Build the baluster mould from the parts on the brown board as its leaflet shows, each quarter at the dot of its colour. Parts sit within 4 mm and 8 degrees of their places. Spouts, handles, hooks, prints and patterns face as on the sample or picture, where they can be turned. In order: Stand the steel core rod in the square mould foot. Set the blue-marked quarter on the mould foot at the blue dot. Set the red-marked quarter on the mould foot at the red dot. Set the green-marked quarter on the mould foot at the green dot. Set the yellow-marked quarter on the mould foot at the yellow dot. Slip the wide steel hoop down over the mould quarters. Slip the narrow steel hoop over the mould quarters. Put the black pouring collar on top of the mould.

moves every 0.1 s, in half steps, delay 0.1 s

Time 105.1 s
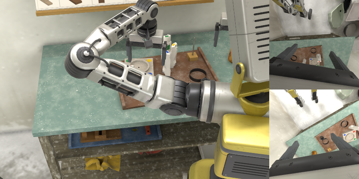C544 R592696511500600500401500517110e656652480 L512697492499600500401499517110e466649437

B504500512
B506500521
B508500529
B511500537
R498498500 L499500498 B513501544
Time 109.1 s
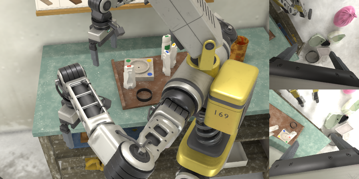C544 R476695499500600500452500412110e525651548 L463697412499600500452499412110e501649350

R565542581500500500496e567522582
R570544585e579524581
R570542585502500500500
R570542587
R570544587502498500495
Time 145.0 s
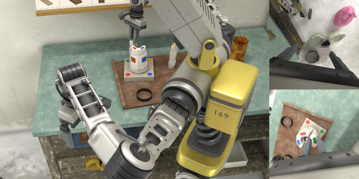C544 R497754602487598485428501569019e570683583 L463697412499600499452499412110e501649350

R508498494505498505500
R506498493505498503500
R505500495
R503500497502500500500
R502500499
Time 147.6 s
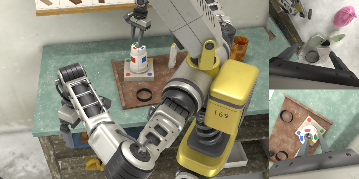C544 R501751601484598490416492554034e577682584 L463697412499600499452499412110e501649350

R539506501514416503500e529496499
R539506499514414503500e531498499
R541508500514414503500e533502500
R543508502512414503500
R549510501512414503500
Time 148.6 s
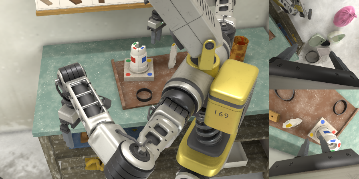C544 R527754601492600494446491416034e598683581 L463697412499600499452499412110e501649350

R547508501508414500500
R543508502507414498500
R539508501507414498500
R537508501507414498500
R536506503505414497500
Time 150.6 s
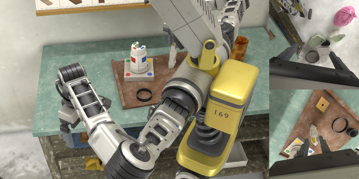C544 R549765607500600500587500450034e610685577 L463697412499600499452499412110e501649350

R500506500500500500478
hold
hold
hold
R500498500
R498488500500502500500
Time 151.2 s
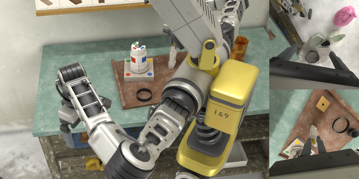C544 R549767607500600500587500450019e609685578 L463697412499600499452499412110e501649350

R496476501500508500490
R490476500500526500500
R482480500500546500500
R472482497500564500500
R466482498500574500500
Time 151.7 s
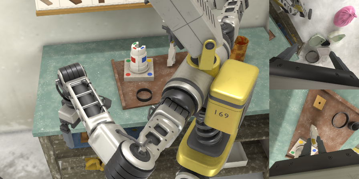C544 R546762607500600500571500429019e608685578 L463697412499600499452499412110e501649350

R460480497500578500500
R450476496500580500500
R435472495500580500500
R423468494500580500500e441496517
R418468491500580500500e435492513
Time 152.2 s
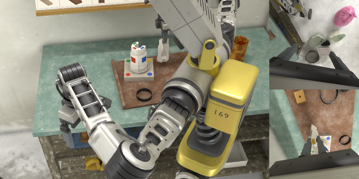C544 R534756606500600500512500401019e600685581 L463697412499600499452499412110e501649350

R422470490502580500500e438492510
R432478490500574502500
R443486490500566502500
R457502492500552500500
R470516495500538500500
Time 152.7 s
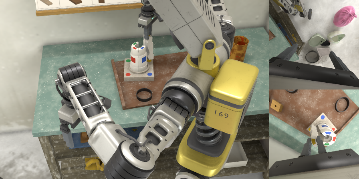C544 R514749604500600500444499417019e583684583 L463697412499600499452499412110e501649350

R486524499500520500500
R494524499502508500500
R500518500
R500508500
hold
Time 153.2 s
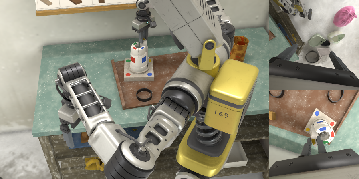C544 R510755603500600500430500429019e578686583 L463697412499600499452499412110e501649350

hold
R495500495
R490502489
R490502489499498498500
R494502492
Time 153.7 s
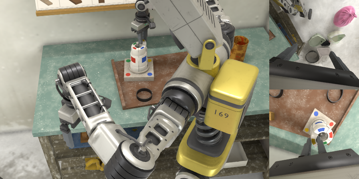C544 R509755602500600500430500429019e577686583 L463697412499600499452499412110e501649350

R497504495500500500500
R500508498
R502510500
R500510500
R500510500
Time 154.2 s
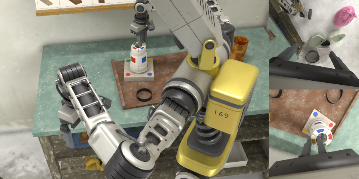C544 R508758601500600500430500429019e576687583 L463697412499600499452499412110e501649350

R500510500
R500508500
R500506500
hold
hold
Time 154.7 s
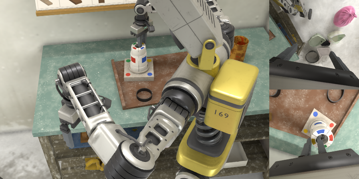C544 R508760601500600500430500429019e576688583 L463697412499600499452499412110e501649350

R500502500500500500515
hold
hold
hold
R500490500
R500472500
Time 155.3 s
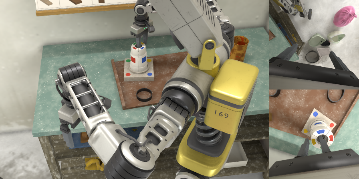C544 R508760601500600500430500429034e576688583 L463697412499600499452499412110e501649350

R507462498
R518462494499500498500
R540474487498498493506
R567490479495496488500
R589508472492492484510e554492498
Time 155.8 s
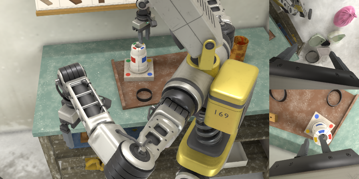C544 R513752600503600499430501428040e581685583 L463697412499600499452499412110e501649350

R604522469488490474500
R609534473481486467514
R608548476477484460500
R607554480475484457513
R603556481473484459500
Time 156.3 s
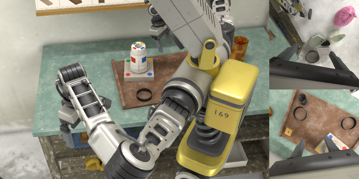C544 R540759592529595487440507420064e592686583 L463697412499600499452499412110e501649350

R601556481472484462512
R601558483473486465500
R598556484477490468510e488522499
R594554485478490470500e486522499
R579552488481492475504e482528498
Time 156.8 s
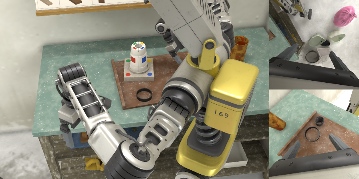C544 R571776586564571471455504411099e589694582 L463697412499600499452499412110e501649350

R558554491486494482500
R534548496492496490500
R513536497
R502522499500500500500
R500512500
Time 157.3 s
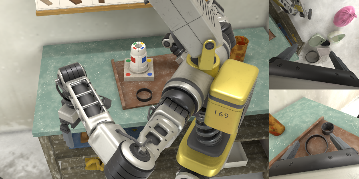C544 R582787585573560467459500409103e585700581 L463697412499600499452499412110e501649350

hold
hold
R498500501
hold
R500500500
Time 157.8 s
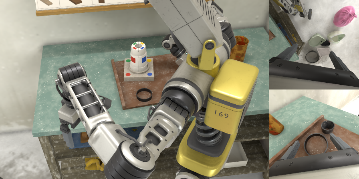C544 R582789585573560467458501409103e584701581 L463697412499600499452499412110e501649350

R500508500
R500522500498500500500
R500532500
R500532500
R500524500
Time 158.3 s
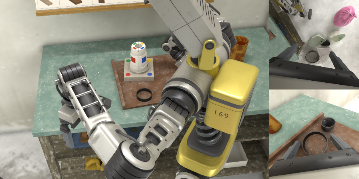C544 R582794585573560466458500409103e581704580 L463697412499600499452499412110e501649350

R500512500
R500504502500500500478
hold
hold
hold
R500492498
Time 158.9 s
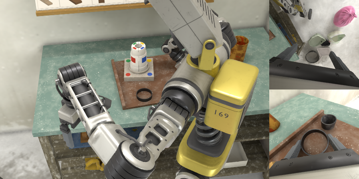C544 R582797585573560466458500409088e579707580 L463697412499600499452499412110e501649350

R498476500500500502490
R489458502500492510500
R476444505497476522500
R459442509495460532500
R446448512493446539500
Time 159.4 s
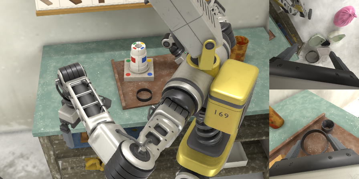C544 R578787585569568475471494405088e586699581 L463697412499600499452499412110e501649350

R435452513495434540500
R429452514499428537500e531464499
R423448514503426532500
R416440515507426524500
R410434514512428517500
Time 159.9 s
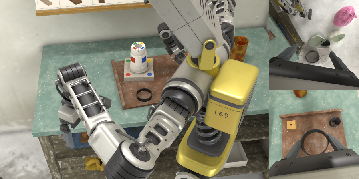C544 R559773589546588513538494408088e596689582 L463697412499600499452499412110e501649350

R404430514514432511500
R400432515518434504500
R398436515523434499500
R393444516528432496500e440484508
R392450515531432491500e433486505
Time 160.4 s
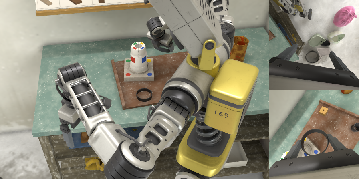C544 R532754594520584550587509451088e589686583 L463697412499600499452499412110e501649350

R395458516534436488500e432494500
R406470515534444486500e434494499
R425484511530456485500
R445500507524470487500
R466516504516480492500
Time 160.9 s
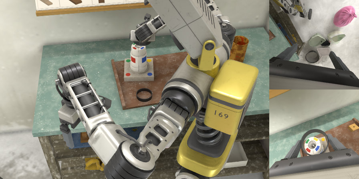C544 R506746598495563578600502505088e569684583 L463697412499600499452499412110e501649350

R483526502
R496522501502498500500
R500514500
hold
hold
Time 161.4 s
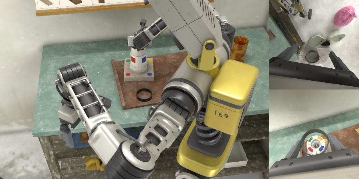C544 R504751598493560580600500509088e566686582 L463697412499600499452499412110e501649350

hold
R500514500
R502530500502500499500
R502544500
R500548500
R500540498
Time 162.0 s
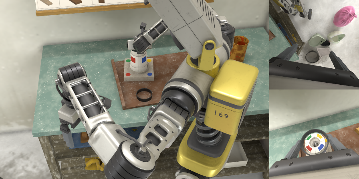C544 R504757598493559580600499509088e564689582 L463697412499600499452499412110e501649350

R500526498
R500516500
R502514500
R502512500
R500512500
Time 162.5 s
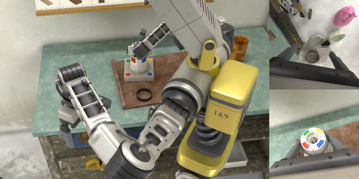C544 R504764598493559580600499509088e562693581 L463697412499600499452499412110e501649350

R500510500
hold
hold
hold
R502520500
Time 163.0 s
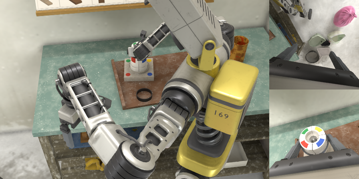C544 R504766598493559580600500509088e562693581 L463697412499600499452499412110e501649350

R502536500
R500548500
R500550498
R500548498
R500544500
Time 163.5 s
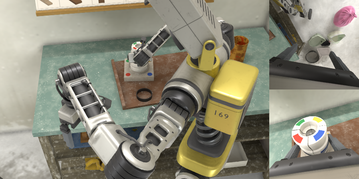C544 R504775598493559581600499509088e559698579 L463697412499600499452499412110e501649350

R502534500e491510494
R502526500e491506494
R500516498
R500508498498500500500
hold
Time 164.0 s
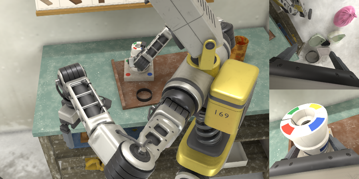C544 R504781598493559581600500509088e557701577 L464697412499600500452499412110e501649350

hold
R500504500498500500500
R500500500500500500516
hold
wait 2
R500496500
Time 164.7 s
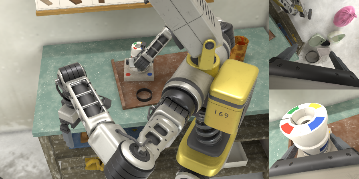C544 R504781598493559581600500509104e557701577 L463697412499600499452499412110e501649350

R500480500
R501464496498500500500
R501470478492502500500
R504486456485506501496
R507500428475510502500
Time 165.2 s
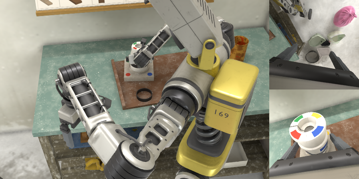C544 R504776595494562578600500508104e559698579 L463697412499600499452499412110e501649350

R509512403466512504497
R512520398463514501500
R513524402463514501497e491508496
R515532401463516501500
R518538399461518499500
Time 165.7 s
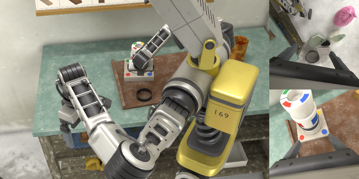C544 R507779572500582558600503496094e558700578 L463697412499600499452499412110e501649350

R519536412467514498500
R514530433476510498500
R509526461486506499500
R502524484494504501500
R501516496
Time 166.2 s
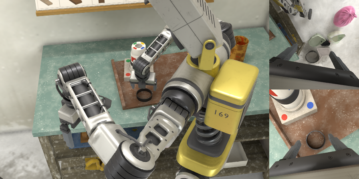C544 R511788551506594534599500484094e556707575 L463697412499600499452499412110e501649350

R500508500
hold
hold
hold
R500514500
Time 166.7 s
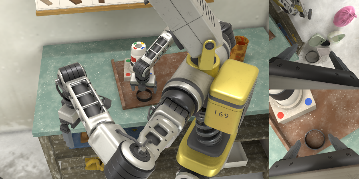C544 R511790551506594534599500483094e556707575 L463697412499600499452499412110e501649350

R500530500498500500500
R500534500
R500528500
R500518498
hold
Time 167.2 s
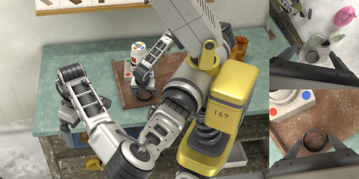C544 R511797551506594533599499483094e555710574 L463697412499600499452499412110e501649350

R500502500
R500500500500500500477
hold
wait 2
R500498500
R500484502500500500490
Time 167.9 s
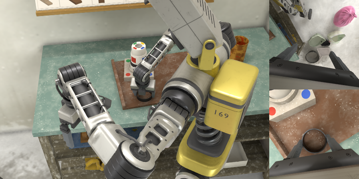C544 R511798550506594533599500483078e555711574 L463697412499600499452499412110e501649350

R500466502
R498440510
R494418517e511452521
R490408535
R486408550
